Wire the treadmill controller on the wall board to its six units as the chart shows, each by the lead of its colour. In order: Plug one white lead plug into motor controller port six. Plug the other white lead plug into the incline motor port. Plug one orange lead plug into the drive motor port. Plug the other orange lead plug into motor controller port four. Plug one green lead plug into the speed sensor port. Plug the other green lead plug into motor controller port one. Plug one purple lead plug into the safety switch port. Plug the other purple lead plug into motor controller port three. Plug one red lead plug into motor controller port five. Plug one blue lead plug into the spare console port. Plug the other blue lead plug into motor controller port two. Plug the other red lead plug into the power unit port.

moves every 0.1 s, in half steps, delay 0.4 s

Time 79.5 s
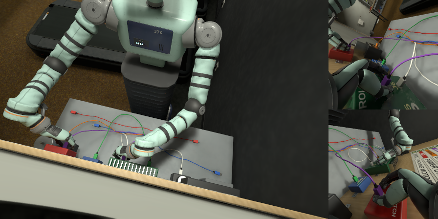C565 R422675284492592462598500479027t514519604i518558605m507558605e397661370 L476702277497595470597496477027t513480604i520440605m506441606e554668329

R503480508 L504476510
R506464520500502500500 L506456523499496501500
R510456535497508500500 L509450548494486503500
R513456552494516500500e478506531 L516454569490478501500
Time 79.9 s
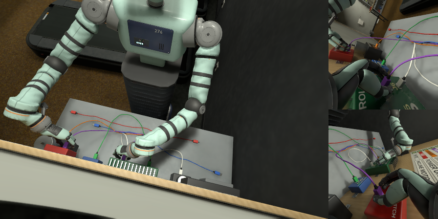C565 R422675284492592462598500479025t513520605i520558605m506559605e397661370 L476702277497595470597496477026t513480604i520442605m506441606e554668329

R514464562493522501500e476514544 L530462575489472500500
R513474566493526501500e475512548 L546470568490468501500
R507486564493528501500e478512551 L570484544493468501500
R500498559496528501500e482514552 L591498517496470499500
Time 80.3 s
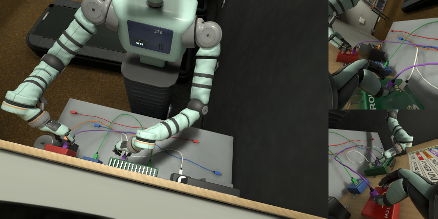C565 R423669288490592461597500476025t513520605i520558605m506559605e394660372 L477694282497595467598497482026t513480604i520442605m506441606e559669330

R493510552499530501500 L600504498499472499500
R488520550500530500500 L605508488499474499500e569512538
R482528550500530500500 L606510487499474499500e567510541
R479532550500530500500 L605508488499476499500e568504539
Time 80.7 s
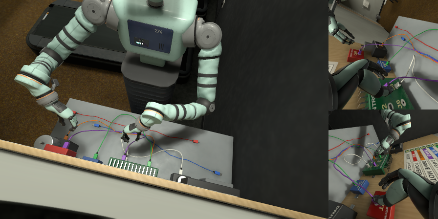C565 R425663302481589459591499458025t513520605i520558605m506559605e388663384 L487688296505592460600497505026t513480604i520442605m506441606e571676336

R476534547500528500500 L602508488499476499500e567498541
R476536544500528500500 L603508487499474499500e561494544
R476536544500530500500 L603508487499474499500e558492546
R476538544501530501500 L603510487499476499500e555490546
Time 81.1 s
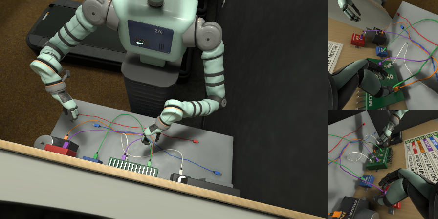C565 R421668314472589463578499438025t513520605i520558605m506559605e386667397 L510690294513591460597497526026t513480604i520442605m506441606e587678345

R472538540501530501500 L603508487499476499500e550490546
R469538537500530500500 L602508488499476499500
R469542537500530500500 L602508488499476499500
R469540537501530501500 L602506488497476497500
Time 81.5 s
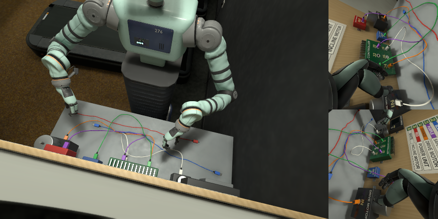C565 R416677324465589470562498422025t513520605i520558605m506559605e387673410 L533692290520590463590498543026t513480604i520442605m506441606e601677354

R472542537500530500500 L599508488497474497500
R473544538501530499500 L598512484497474500500e520494537
R478548540503530497500 L593520480499474501500e510502530
R480550537501530496500 L583530476500474503500e502506518
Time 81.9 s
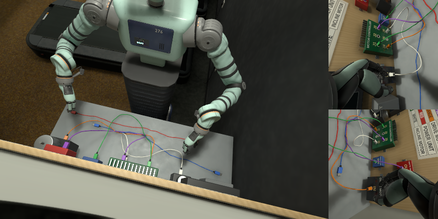C565 R409686333459589479542498409025t513520605i520558605m506559605e392678423 L556694287527590466581498559026t513480604i520442605m506441606e612674365

R478556528500528494500 L571542469501474504500e492512506
R475560517501528493500 L558554464503476506500
R476564507500526492500 L544562459503476506500
R477564500500524492500 L531564457503478506500
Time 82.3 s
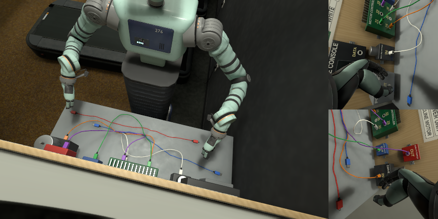C565 R403695340457589489523499403025t513520605i520558605m506559605e399682434 L576697284532590470569499572026t513480604i520442605m506441606e617672373

R476564496501522490500 L525566457504478507500
R476562496501520490500 L524564459503480508500
R480552497500518492500 L518556465501482507500
R487538499500514494500 L513544473503486506500
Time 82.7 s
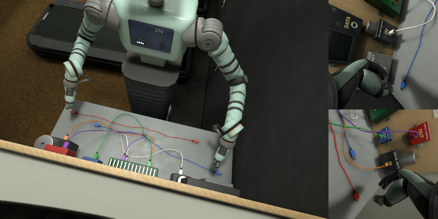C565 R398709346460592498501499400025t513520605i520558605m506559605e408686440 L591708277533592479554500584026t513480604i520442605m506441606e614675372

R493518501 L506522486
R497502503499502499500 L500504497500498500500
R499498501 L499498501
hold
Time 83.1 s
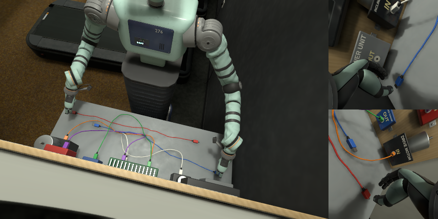C565 R393725345468595506483500402025t513520605i520558605m506559605e413689439 L598725267530595488538500592026t513480604i520442605m506441606e607679365

hold
hold
L499496501
R499496501 L499494504
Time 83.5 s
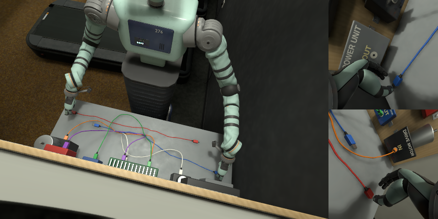C565 R392728345470595506479500402025t513520605i520558605m506559605e414690438 L599728265529595490535499594026t513480604i520442605m506441606e605679362

R496496501 L499494507
hold
hold
L500496500
R501500501 L500498500
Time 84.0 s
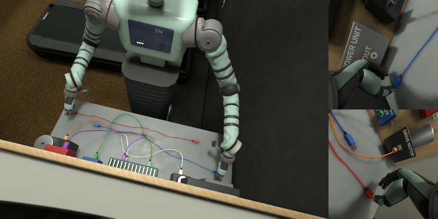C565 R392727345470595506479500402025t513520605i520558605m506559605e413690438 L599728265529595490535499594026t513480604i520442605m506441606e605679363

R501514501 L496512499
R500528503 L493526496500498500500
R499532501 L494530497499496499500
R499530501 L496530499
R499524501 L497524500
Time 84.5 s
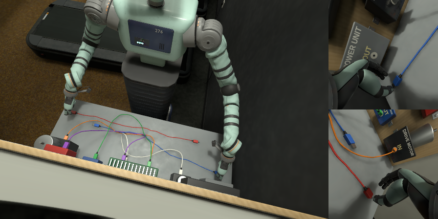C565 R392727345470595506479500402025t513520605i520558605m506559605e413690438 L599728265529595490535499594026t513480604i520442605m506441606e606679363

R500520503t500503500i500497500m500498500 L497518500t500499500i500502500m500503499
R501512501t500505500i500495500m500495500 L499510501t500496500i500505500m500506499
Rt500505500i500495500 L500502503m500506500
Rt500505500i500494500m500495500 Li500505500
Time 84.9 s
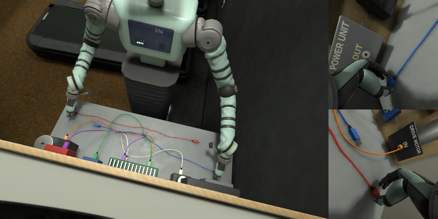C565 R392734345470595506479500402025t513520605i520558605m506559605e414691438 L598734264529595490533500594026t513480604i520442605m506441606e602681362

R500502503t500505500i500494500m500495500 Lt500497500i500505500m500504500
Rt500505500i500493500m500495500 Lt500497501i500505500m500505500
Rt500500499i500493500m500499500 Li500506500m500505500
Rt500504499i500496499m499498499 Lt500501500i500506500m499500500
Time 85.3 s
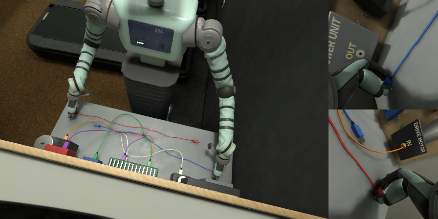C565 R392738345470595506479500402020t513523605i520556606m506556605e415691438 L598738264530595489533500594021t513478604i520444605m506445605e601681361

Rt501512496i499493497m499495497
Rt502519494i499490496m499491496 Lt500491497i499504498m499504498
Rt502521493i499489496m499490496 Lt501482495i498506497m500508497
Lt502477493i498508496m500511496
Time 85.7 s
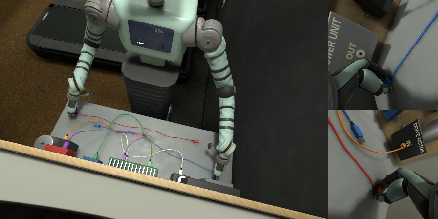C565 R392737345470595506479499402013t513526605i520552607m506552606e415691438 L598737264529595489533500594014t513475605i520448606m506450606e601681361

Rt502519493i498489496 Lt502479493i498509497
R503494503 L499492501
R506484503 L494482503t502481493m499510495
R506478500t501517494i499490496m500492496 L494476503t502486495i499507497m499508496
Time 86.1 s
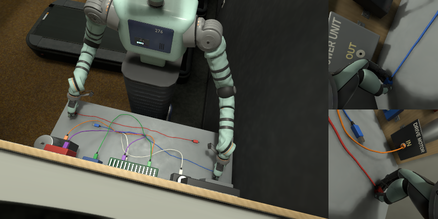C565 R392738345470595506479499402011t513528604i520551606m505551605e415691438 L598738264529595489533500594012t513475604i520450606m505450605e601681361

R506478500t501514495i499492497m500494497 L494476503t502486496
R504484501 L496482504
R501492501 Lt501486496
hold
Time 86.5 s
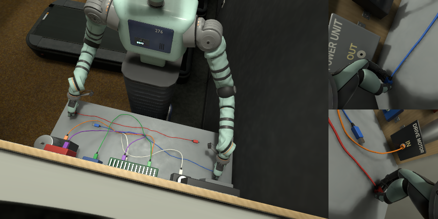C565 R392736345470595506479500402011t513528605i520551606m505551605e415691438 L597736264530595490534500594011t513474604i520450606m506450606e601682362

L499498501
hold
hold
Le484512501
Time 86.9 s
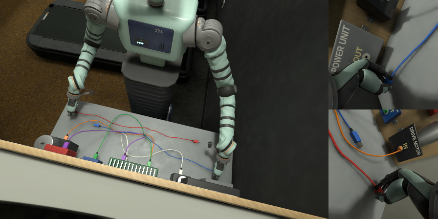C565 R393733345470595506479500402011t512527605i520551606m505551605e415691438 L596733265530595490533500594011t513474605i520450605m505451605e602681362

L500496500e462528504
Le446534503
Lt501483495i499507498e438532500
Lt501481494i499508498m499509496e432528497
Lt501480492i499509497e431524493
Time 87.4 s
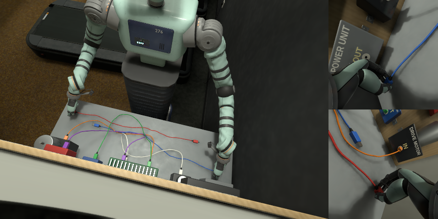C565 R393733345470595506479500402011t512527605i520551606m505551605e415691438 L596733265530595490534500594011t513474605i520450605m505451605e601682363

Lt501480493e450516493
hold
Lt500486496i498506498m500508497
hold
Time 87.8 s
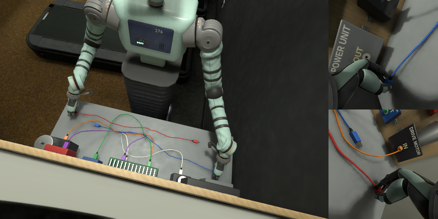C565 R393733345470595506479500402011t512527605i520551606m505551605e415691438 L596733265529595490534500594011t513474605i520450606m505451605e588689363

hold
R510474499500490500500 L496476516500508500500m500507496
R521450496499478501500 L490454530500516500500
R535436493500472503500t502515495i498491497m500493497 L486436537497522500500t501484495m500508496
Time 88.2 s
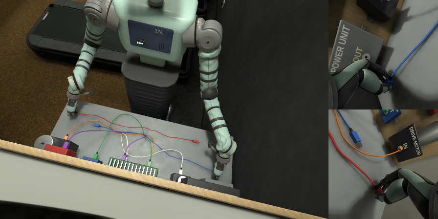C565 R393733345470595506479500402011t512527605i520551606m505551605e415691438 L596733265530595490534500594011t513474605i521450605m505451605e582691362

R551432486499468504500t502517494m500492497 L480424540497528500500t501482494i499507497
R568438477499466504500t502519493i498490496 L476418538497532497500t501481493i499508497m499509496e521498521
R579448469497464506500t502520492i499489496m500491496 L473418533496532496500t502480493i499509497m499510496e521496513
R585454463497466506500 L470420524496532496500m499510495e524492504
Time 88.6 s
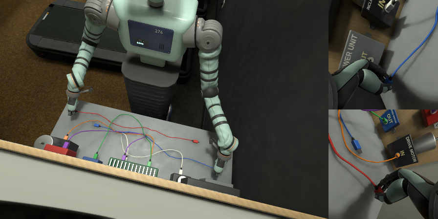C565 R396728344469595504488500401011t512527605i520551606m505551605e413690439 L595729267529595488539500592011t513474605i520450606m505451605e583692365

R587458460497468506500 L469420523496532496500e527488498
R589460461497466506500 L469418523496532496500e530484493
R589460464499466507500 L469418523496532496500e534482489
R588460463496468507500 L466420523494532497500e535478484
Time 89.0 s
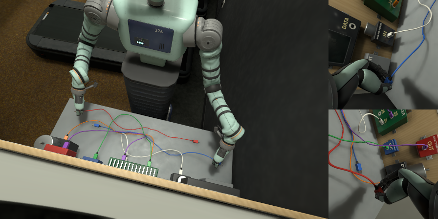C565 R412714337465593492517498401010t512528604i520550605m506551605e409689434 L589709276527593477561502579011t513474605i520450605m505451605e587692371

R588460463497468506500 L466424523494534497500e535474481
R587466460499466504500t503517494i497490497m498492497 L466430517497534497500e534470474
R589474456499466504500t503519493i497489496m498491496 L463436511497532497500e532466467
R587484454501466501500 L460446506500532497500e527466465
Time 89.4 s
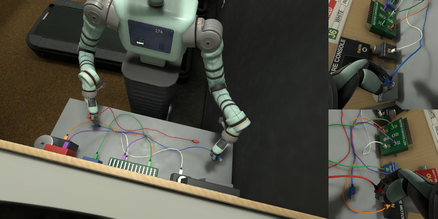C565 R429706329463591483538499408010t512528604i521550605m507551605e410691421 L583694280525591468576502564011t513474605i521450606m505451605e594689369

R587494451501466499500i498489496 L460456500503534500500e518466462
R585506449503468497500 L460468495504534501500e510470459
R582516449506468494500 L458478489506532500500
R580522447507468493500 L456492482507532501500t500486495i498506498m500507497
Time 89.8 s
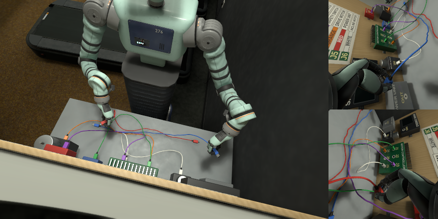C565 R452699318465589471563500422011t512528604i520551606m505551605e414692403 L574678283517589459591501541011t513474605i521450606m505451605e601683364

R578526447507468493500 L455500478508532503500t500485495m500508497
R576530446507470493500 L455506472508530503500t501483494i498507497m500509496
R573532446507470493500e534466435 L456510471507530501500t501481493i499509497
R562534443507468493500e524452431 L459516465507530501500t501480493m499510495
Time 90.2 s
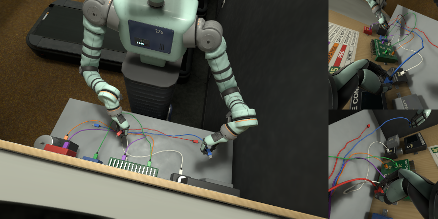C565 R469701307472590467578502438010t512528604i519551606m505551605e420689386 L566673282509591459598500520011t513474605i521450606m505451605e603677355

R544534442504470493500e514442429 L464520459506528500500
R518532448501476496500e515452445 L476520459503524500500
R498526456500482497500 L486518466500516500500
R493512476 L494508483497508500500
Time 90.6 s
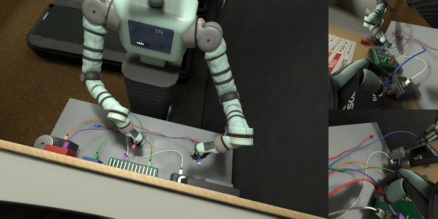C565 R487708294483593468591502459010t512528604i519551606m505551605e428683371 L556675275498593464600500495011t513474605i520450605m506451605e598672345

hold
R499496504t502517495i499491497m500492497 Lt501483494i498507497m500509496
Rt502514495i499492497m500493497 L499496504t501486496i498506498m500508497
hold
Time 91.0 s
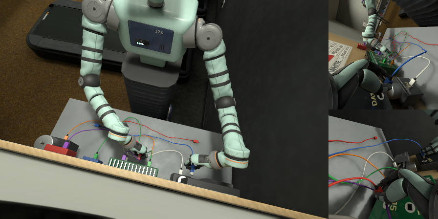C565 R493716281492594468597501478010t512528604i519551606m505551605e432673359 L550680265491595469597502477011t513474605i521450606m505451605e590668336

Lm499508496
hold
R499498501
hold
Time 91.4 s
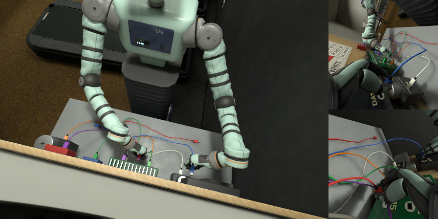C565 R493716281492594468597500478011t512527605i520551606m505551605e432672358 L550680266491594468597501476011t513474605i520450605m506451606e589668336

hold
R499496504500498500500
R497498503
R496498496500500500500 L497496497503502500500
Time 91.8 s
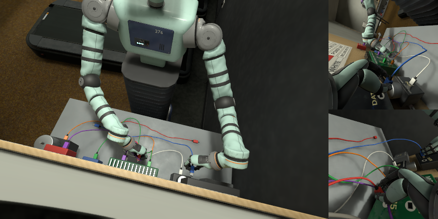C565 R492717281492594468597500478011t512527604i520550605m505551605e432672358 L550681265491594468597501476011t513474605i520450606m505451605e589668336

R494496486501502499500 L494496486508504503500
R494494483 L494496480508504503500
R496494484 L494496483t501484495
R496496487501500501500 L496494487t500485495m500507497
